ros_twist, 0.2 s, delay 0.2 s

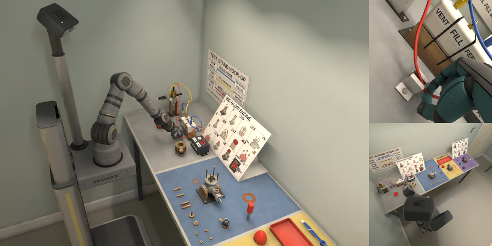R 497 115 9, 5 -2 -100, 99 9 5, 0, tips 16 31 91, 16 43 92, 5 38 53. Base. Camera -76 -1192 1108, 35 75 -57, 91 -41 2

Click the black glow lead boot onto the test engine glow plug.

twist: {linear: {x: 0.001, y: -0.001, z: -0.008}, angular: {x: -0.11, y: 0.01, z: -0.01}}
gripper: {position: 0.000}
thumb: {thumb_x: 0.000, thumb_y: 0.000, thumb_z: 0.000}
index: {index_x: 0.000, index_y: 0.000, index_z: 0.000}
middle: {middle_x: 0.000, middle_y: 0.000, middle_z: 0.000}
cmd_vel: {linear: {x: 0.000, y: 0.000}, angular: {z: 0.00}}
